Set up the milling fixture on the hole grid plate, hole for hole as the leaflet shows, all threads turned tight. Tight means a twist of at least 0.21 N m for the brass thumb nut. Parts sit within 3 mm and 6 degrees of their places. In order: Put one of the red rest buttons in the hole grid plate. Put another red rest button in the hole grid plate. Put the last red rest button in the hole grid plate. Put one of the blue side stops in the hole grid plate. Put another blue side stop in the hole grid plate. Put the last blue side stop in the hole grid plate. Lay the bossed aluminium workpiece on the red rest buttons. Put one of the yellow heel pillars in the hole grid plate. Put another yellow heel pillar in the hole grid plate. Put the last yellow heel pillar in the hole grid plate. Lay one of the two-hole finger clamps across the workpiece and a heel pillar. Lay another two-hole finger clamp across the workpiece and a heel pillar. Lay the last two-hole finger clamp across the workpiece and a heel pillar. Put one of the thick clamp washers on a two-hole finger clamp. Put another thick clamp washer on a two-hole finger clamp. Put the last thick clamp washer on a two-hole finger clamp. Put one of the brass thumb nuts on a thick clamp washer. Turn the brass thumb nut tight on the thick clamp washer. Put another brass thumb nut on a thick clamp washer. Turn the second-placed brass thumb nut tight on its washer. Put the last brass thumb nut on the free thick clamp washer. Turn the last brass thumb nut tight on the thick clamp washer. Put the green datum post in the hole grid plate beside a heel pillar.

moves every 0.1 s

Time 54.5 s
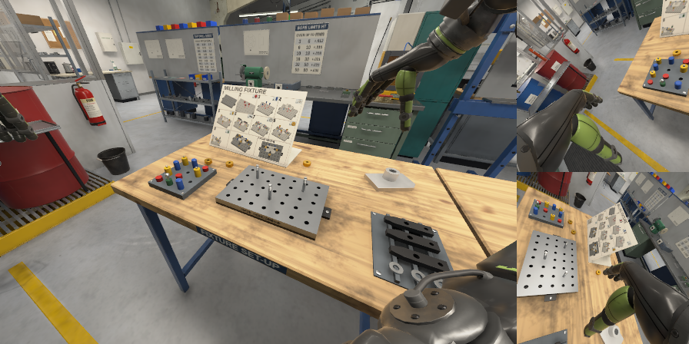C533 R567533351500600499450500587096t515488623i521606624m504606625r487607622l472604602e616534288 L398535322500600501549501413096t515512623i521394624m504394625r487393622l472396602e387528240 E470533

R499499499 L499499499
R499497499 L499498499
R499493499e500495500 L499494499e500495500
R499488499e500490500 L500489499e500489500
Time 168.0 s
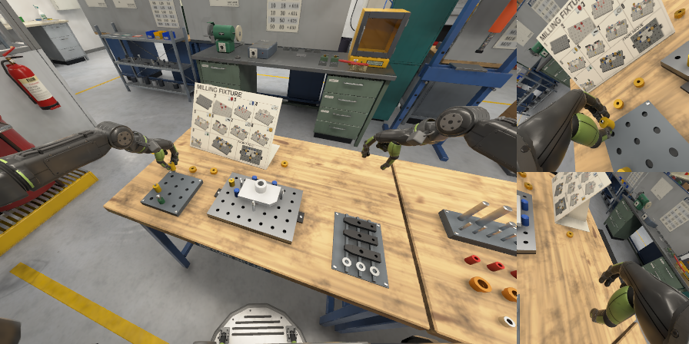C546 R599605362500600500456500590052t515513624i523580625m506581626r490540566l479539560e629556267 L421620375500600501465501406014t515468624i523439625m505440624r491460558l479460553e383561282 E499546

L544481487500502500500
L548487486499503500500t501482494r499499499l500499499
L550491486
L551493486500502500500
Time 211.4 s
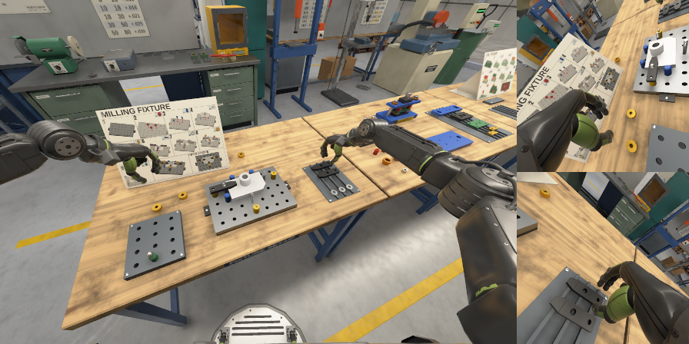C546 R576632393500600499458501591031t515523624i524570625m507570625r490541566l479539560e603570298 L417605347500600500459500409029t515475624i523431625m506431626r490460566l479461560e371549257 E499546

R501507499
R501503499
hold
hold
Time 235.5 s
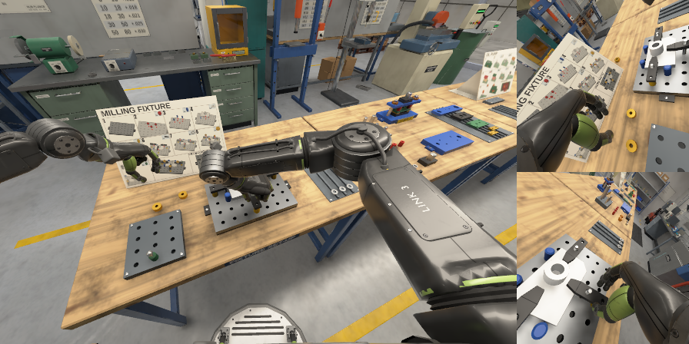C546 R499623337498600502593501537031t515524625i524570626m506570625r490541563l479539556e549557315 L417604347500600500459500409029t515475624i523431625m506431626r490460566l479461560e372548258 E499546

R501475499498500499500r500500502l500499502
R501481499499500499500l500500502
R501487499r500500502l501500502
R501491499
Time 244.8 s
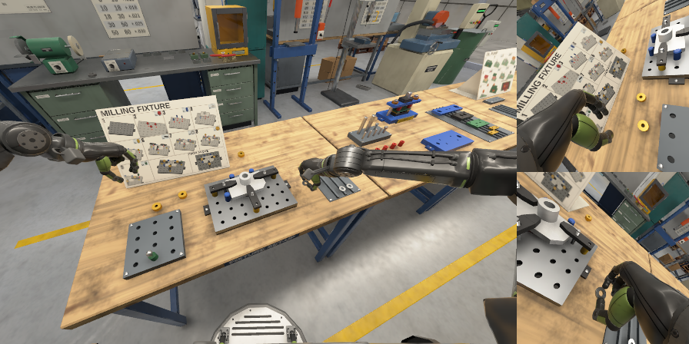C546 R542628355500600500463500593010t518529607i518563608m506544565r490541558l479541553e612553293 L400604346500600500459500409029t515475624i523431625m506431626r490460566l479461560e370551252 E499546

R447490498e467496528
R447490498e462495528
R447489498e459496526
R447489498e459499523
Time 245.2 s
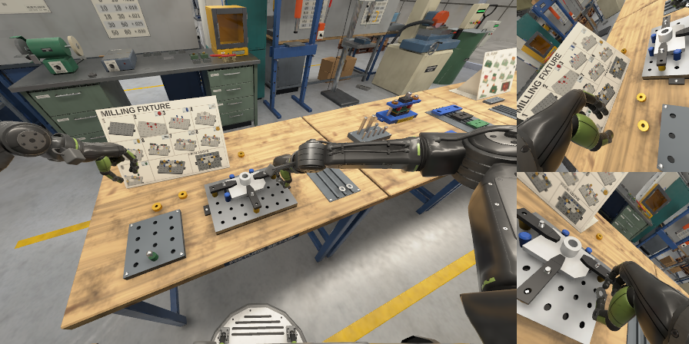C546 R518624355500600500463500593010t518529607i518563608m506544565r490542557l479541552e596551305 L400604346500600500459500409029t515475624i523431625m506431626r490460566l479461560e370551252 E499546

R447490498e455500521
R447490498e453496518
R447491497
R448490497
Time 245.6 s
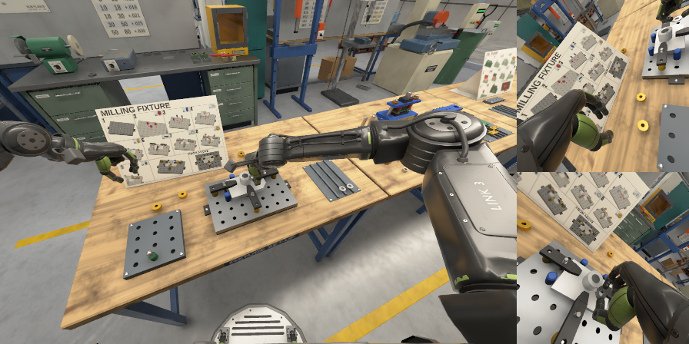C546 R494620354501600500463500593010t518529607i518563608m506544565r490542557l479541552e576550313 L400604346500600500459500409029t515475624i523431625m506431626r490460566l479461560e370551251 E499546

R449493497
R455498498e454502505
R464504498
R477508499
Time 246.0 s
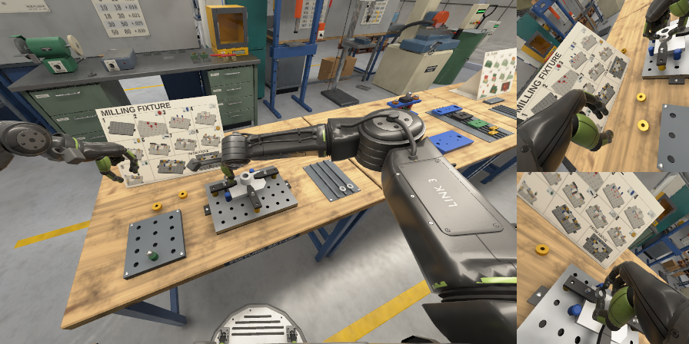C546 R474620354501600500463501593010t518529607i518563608m506544565r490542557l479541552e557552315 L401604346500600500459500409029t515475624i523431625m506431626r490460566l479461560e370551252 E499546

R490512499
R499512499
R502509499
R501504499
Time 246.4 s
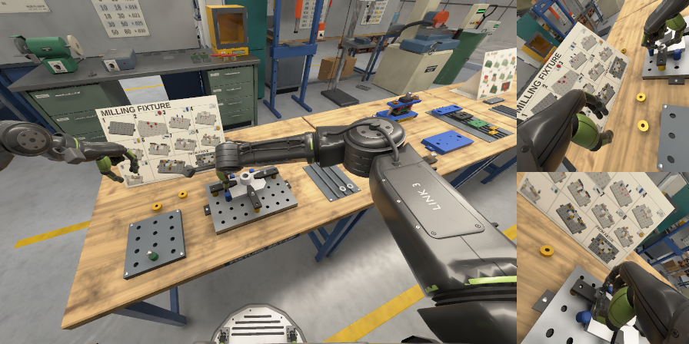C546 R471625354500600500463500593010t518529607i518563608m506544565r490542557l479541552e554555316 L401604346500600500459500409029t515475624i523431625m506431626r490460566l479461560e370551252 E499546

R500501499
hold
hold
Rt499502498i501495498
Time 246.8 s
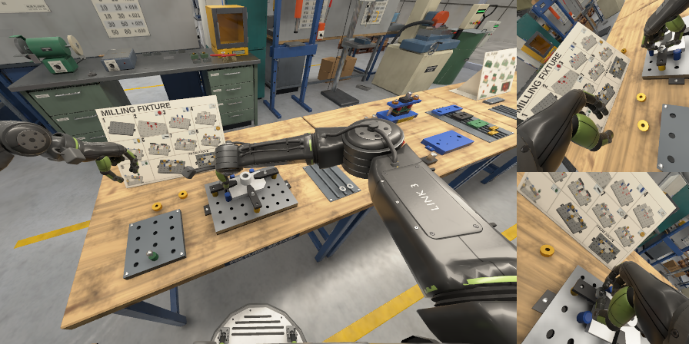C546 R471626354500600500463500593010t518529607i518563608m506544565r490542557l479541552e554556316 L401604346500600500459500409029t515475624i523431625m506431626r490460566l479461560e370551252 E499546

R502499499
hold
R503499499
hold
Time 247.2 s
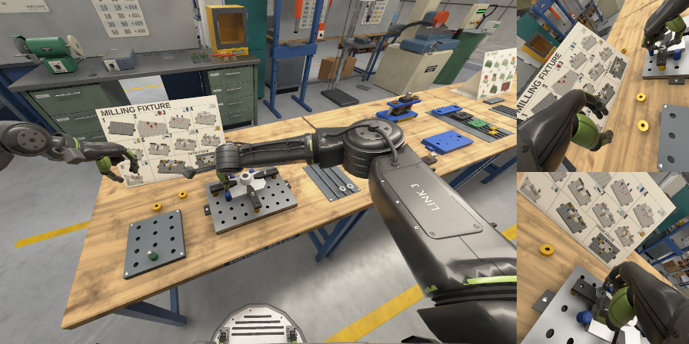C546 R471626354500600500463500593010t518529607i518563608m506544565r490542557l479541552e554556316 L401604346500600500459500409029t515475624i523431625m506431626r490460566l479461560e370551252 E499546

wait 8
R500498499
hold
hold
R501499498
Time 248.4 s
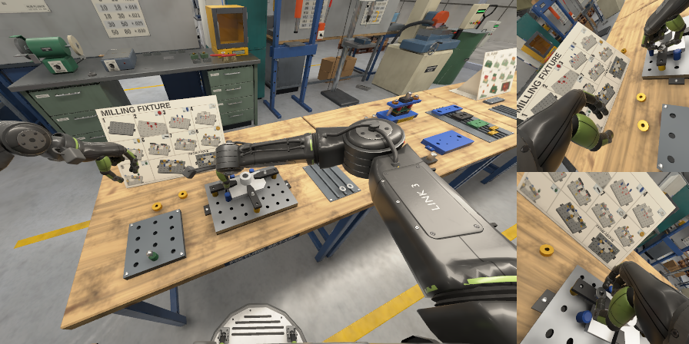C546 R471626354500600500463500593010t518529607i518563608m506544565r490542557l479541552e554556316 L401604346500600500459500409029t515475624i523431625m506431626r490460566l479461560e370551252 E499546

hold
R501500499
hold
R501501499
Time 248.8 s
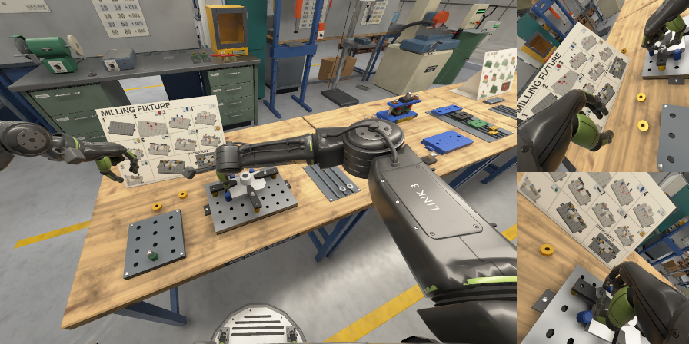C546 R471626354500600500463500593010t518529607i518563608m506544565r490542557l479541552e554556316 L401604346500600500459500409029t515475624i523431625m506431626r490460566l479461560e370551252 E499546

R501501499
R501501499
R501501499
R501501499
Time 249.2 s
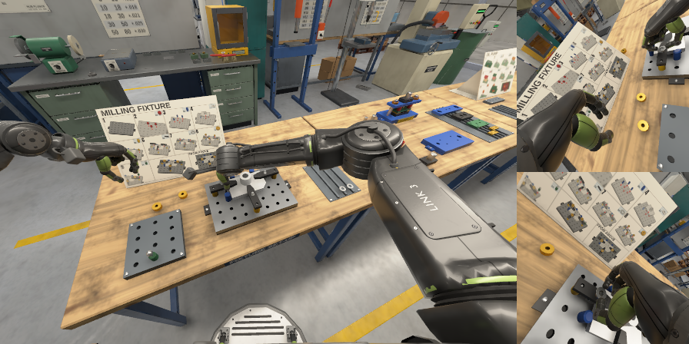C546 R471627354500600500463500593010t518529607i518563608m506544565r490542557l479541552e554557316 L401604346500600500459500409029t515475624i523431625m506431626r490460566l479461560e370551252 E499546

R501501499
R500502498
R500504498
R500504499
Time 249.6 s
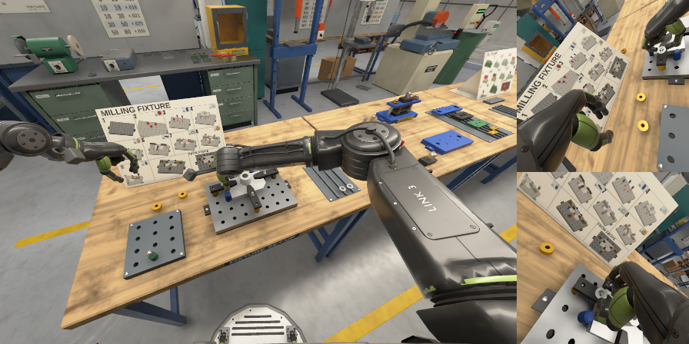C546 R471628354500600500463500593010t517529607i518563608m506544565r490542557l479541552e554557316 L400604346500600500459500409029t515475624i523431625m506431626r490460566l479461560e370551252 E499546

R501498499
hold
hold
hold
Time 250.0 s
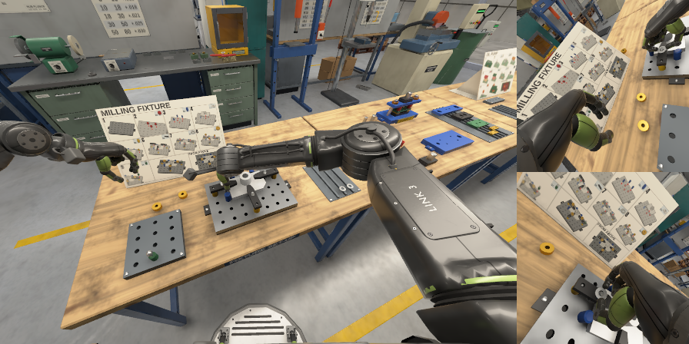C546 R471628354500600500463500593010t517529607i518563608m506544565r490542557l479541552e554557316 L400604346500600500459500409029t515475624i523431625m506431626r490460566l479461560e370551252 E499546

hold
hold
R500495498 Le500494501
R500492498
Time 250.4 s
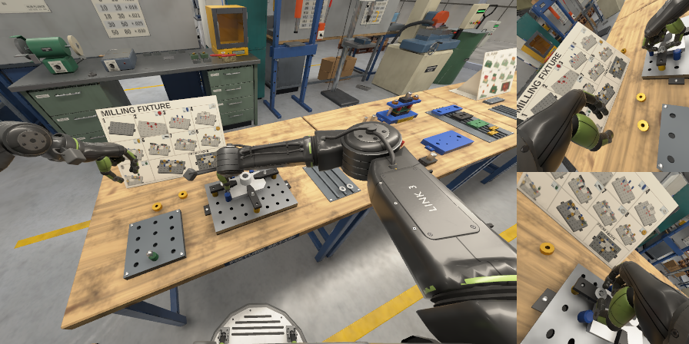C546 R471628354500600500463500593010t517529607i518563608m506544565r490542557l479541552e554558316 L400605346500600500459500409029t515475624i523431625m506431626r490460566l479461560e370551252 E499546

hold
R502499499
hold
hold
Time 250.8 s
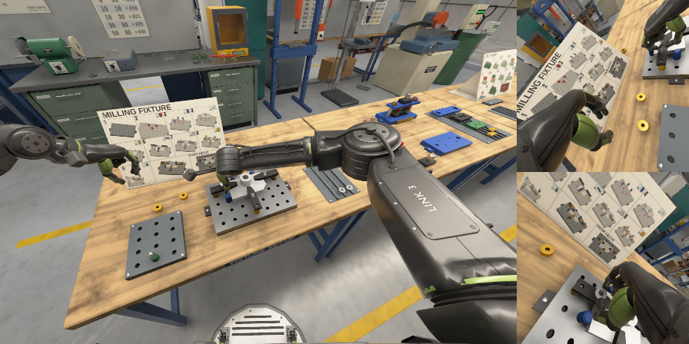C546 R471628354500600500463500593010t517529607i518563608m506544565r490542557l479541552e554557316 L401606346500600500459500409029t515475624i523431625m506431626r490460566l479461560e370552252 E499546

hold
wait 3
R503500499
hold
R503501499
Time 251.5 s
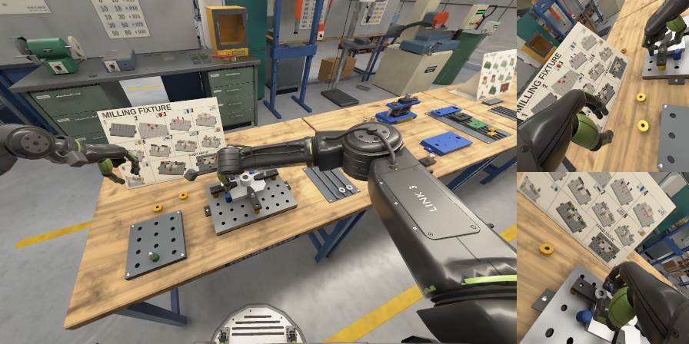C546 R472628354500600500463500593010t517529607i518563608m506544565r490542557l479541552e554558316 L401606346500600500459500409029t515475624i523431625m506431626r490460566l479461560e370552252 E499546

hold
R501501499
R501501499
R501501499
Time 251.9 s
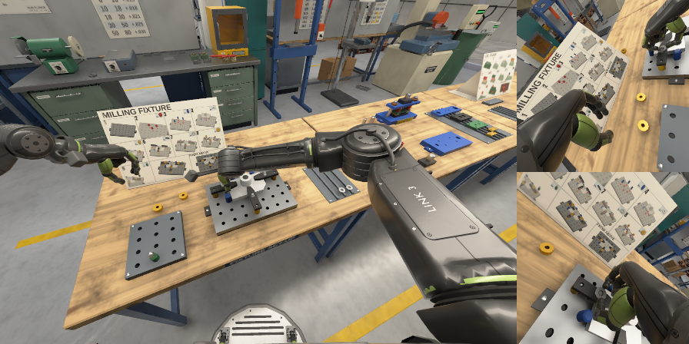C546 R472629354500600500463500593010t517529607i518563608m506544565r490542557l479541552e554558316 L401606346500600500459500409029t515475624i523431625m506431626r490460566l479461560e370552252 E499546

R501502499
R501503499
R501503499
R501503499
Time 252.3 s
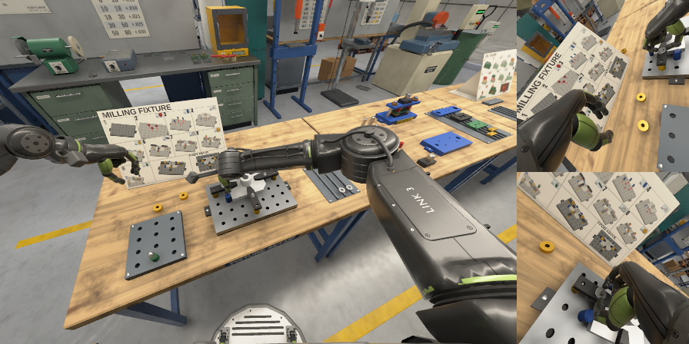C546 R472631354500600500463500593010t517529607i518563608m506544565r490542557l479541552e554559316 L401606346500600500459500409029t515475624i523431625m506431626r490460566l479461560e370552252 E499546

R501502499
hold
hold
Rt500501500i501497499
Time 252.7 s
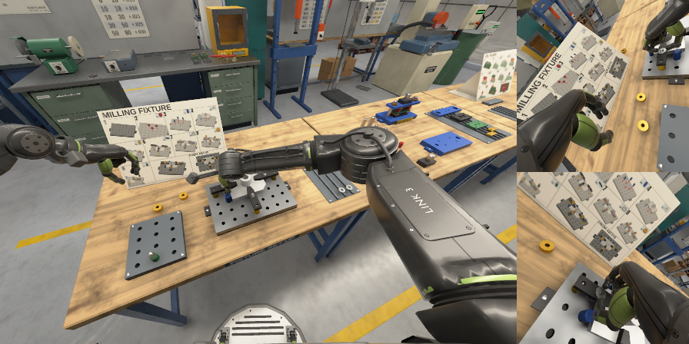C546 R472631354500600500463500593010t517529607i518563608m506544565r490542557l479541552e554560316 L401606346500600500459500409029t515475624i523431625m506431626r490460566l479461560e370552252 E499546

Rt500500499i500499500
Rt500498500i500502500
Rt499495500i499505500
Rt499492501i499510500m500500502r500500502l500500502
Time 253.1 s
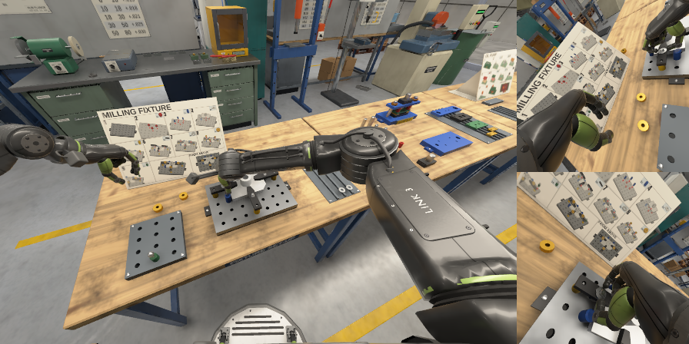C546 R472632354500600500463500593015t517526607i517566608m506544565r490542557l479541552e554560315 L401606346500600500459500409029t515475624i523431625m506431626r490460566l479461560e370552252 E499546

Rt500494500i499508500m500499505l500500503
Rt500497500i499504500m500500506r500498506l500499503
Rm500500506l500500503
R501494499t500501500m500500505r499500504l500500502
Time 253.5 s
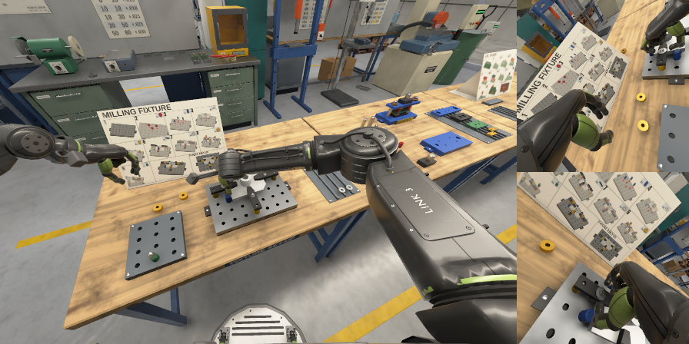C546 R472631354500600500463500593022t517521607i517572608m506544572r490540563l478540556e554560315 L401606346500600500459500409029t515475624i523431625m506431626r490460566l479461560e370552252 E499546

R501485499r500500502l500500502
R504479499r500500502
R510480499
R521485500l500500501e517489500
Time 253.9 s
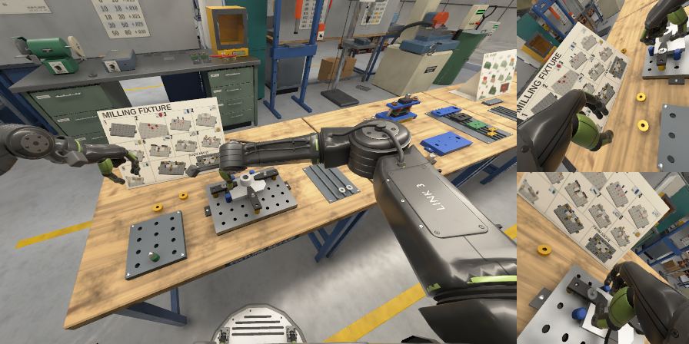C546 R475624354500600500463500593021t517522607i517572608m506544574r490540565l478540558e557556316 L401606346500600500459500409029t515475624i523431625m506431626r490460566l479461560e370552252 E499546

R534490501r500500501e531488498
R545496501e540493496
R551500501l501499501e545497493
R553502501e545498490
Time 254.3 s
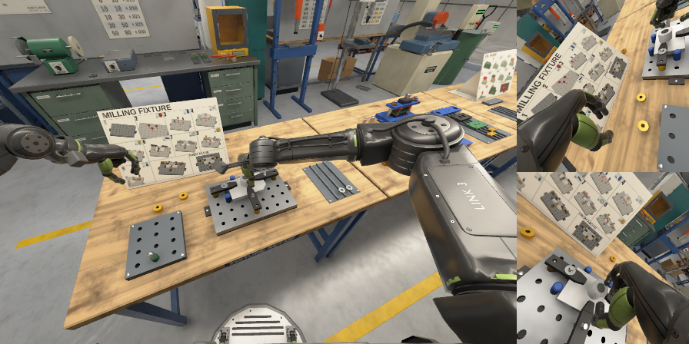C546 R494623355500600500463500593021t517522607i517572608m506544574r490540566l478540559e574552314 L401606346500600500459500409029t515475624i523431625m506431626r490460566l479461560e370551252 E499546

R553505501e545501487
R553505501e542502485
R553506501e541499482
R554507501
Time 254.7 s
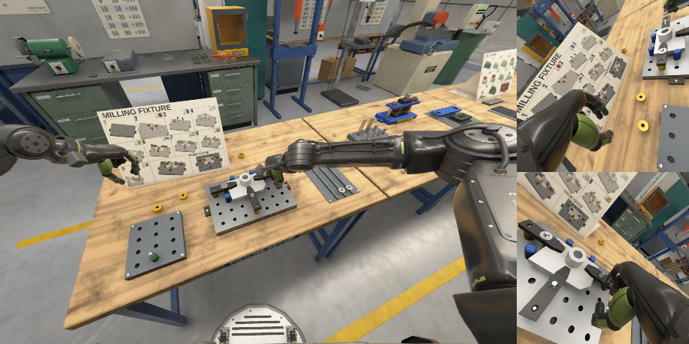C546 R517625356500600500463500593021t517522607i517572608m506544574r490540566l479539559e593552307 L400606346500600500459500409029t515475624i523431625m506431626r490460566l479461560e370551252 E499546

R554505501
R553504501
R554506501e530499476
R554506501e528498475
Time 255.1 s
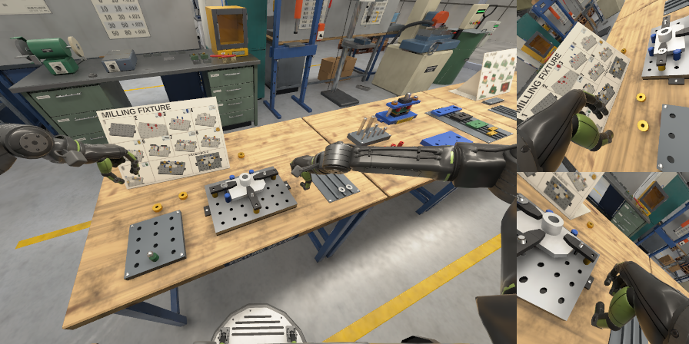C546 R541628357500600500463500593021t517522607i517572608m506544574r490540566l479539559e609553296 L400605346500600500459500409029t515475624i523431625m506431626r490460566l479461560e369552252 E499546

R553505501500501500500e525500475
R553506501e523500475
R554507501
R553507501
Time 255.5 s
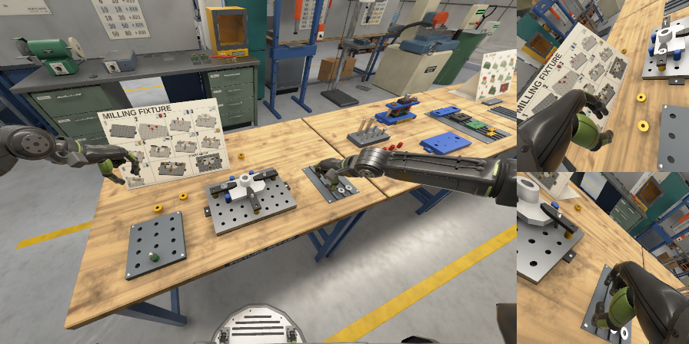C546 R564632358500600500464500593021t517522607i517572608m506544574r490540566l479539559e620554284 L400606346500600500459500409029t515475624i523431625m506431626r490460566l479461560e369552252 E499546

R551510501
R545510501
R536514500
R524515500
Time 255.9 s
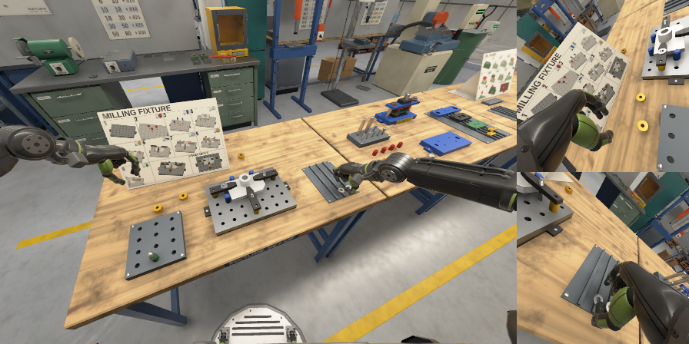C546 R582638359500600500464499593021t517522607i517572608m506544574r490540566l479539559e625556276 L400606346500600500459500409029t515475624i523431625m506431626r490460566l479461560e369552252 E499546

R512515500
R504512500
R501508499
R500503499
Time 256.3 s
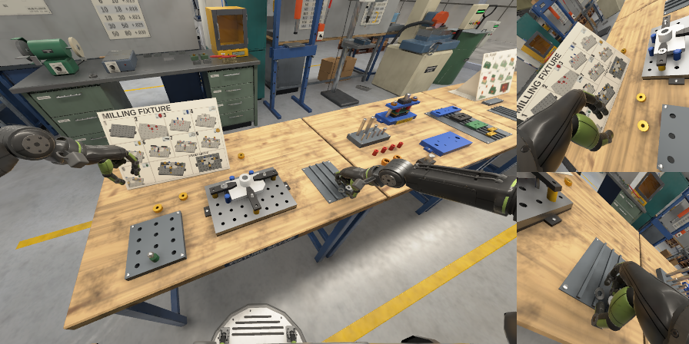C546 R584643359500600501464499593021t517522607i517572608m506544574r490540566l479539559e625558277 L400606346500600500459500409029t515475624i523431625m506431626r490460566l479461560e369552252 E499546

R500501499
hold
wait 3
R499499499
hold
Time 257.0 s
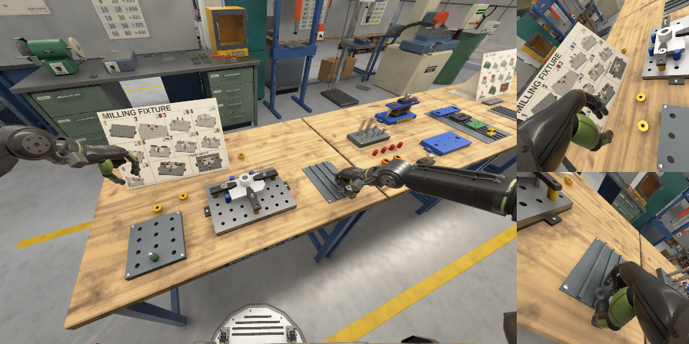C546 R584643359500600501464499593021t517522607i517572608m506544574r490540566l479539559e624558277 L400606346500600500459500409029t515475624i523431625m506431626r490460566l479461560e369552252 E499546

R499499499
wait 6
R500500499
R501502500499499500500e498497505
R501503501
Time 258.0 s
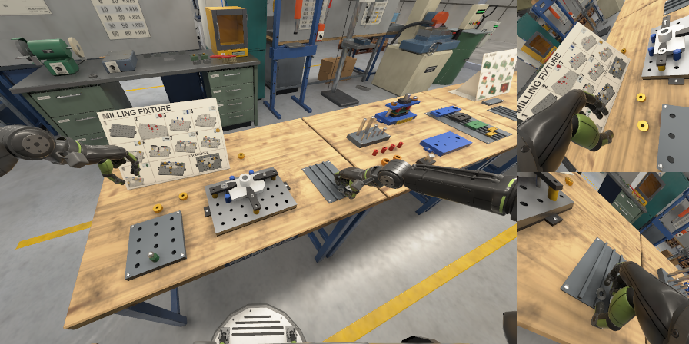C546 R584643359500600500464500593021t517522607i517572608m506544574r490540566l479539559e624557278 L400606346500600500459500409029t515475624i523431625m506431626r490460566l479461560e369552252 E499546

R501503501500500500500
R501504500
R501504499
R501503499
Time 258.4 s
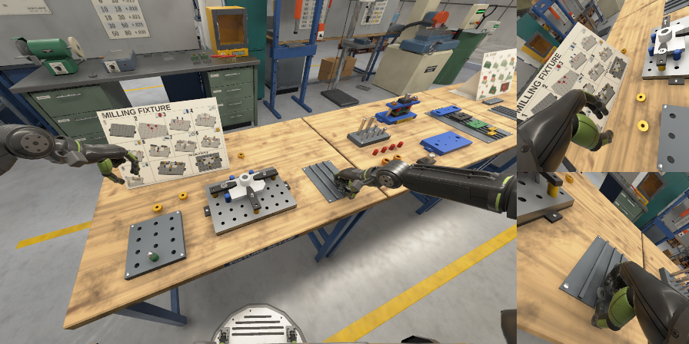C546 R584645360500600500464500593020t517522607i517572608m506544574r490540566l479539559e623558279 L400606346500600500459500409029t515475624i523431625m506431626r490460566l479461560e369552252 E499546

R500504499
R500499499
hold
hold
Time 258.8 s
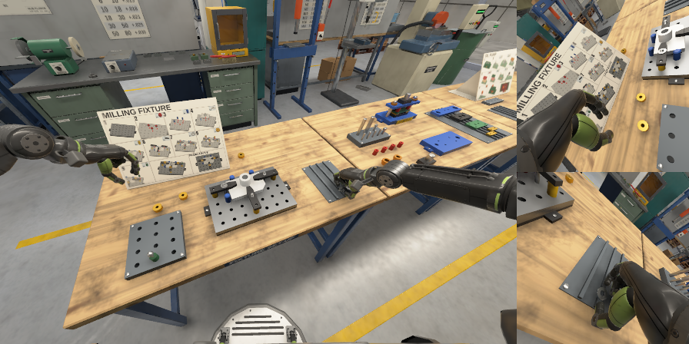C546 R584645360500600500464500593021t517522607i517572608m506544574r490540566l479539559e623558279 L400606347500600500459500409029t515475624i523431625m506431626r490460566l479461560e369552252 E499546

hold
hold
hold
R501499498
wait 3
Rt501505500i501495500
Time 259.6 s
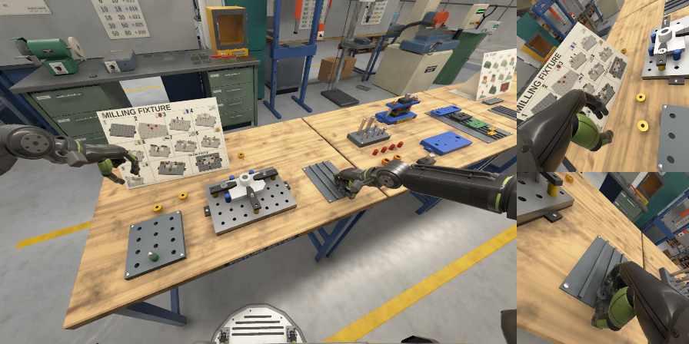C546 R584645359500600500464500593021t517522607i517572608m506544574r490540566l479539559e623558279 L400606346500600500459500409029t515475624i523431625m506431626r490460566l479461560e369552252 E499546

hold
Ri501495500
Ri500495500
Rt500501500i500495500
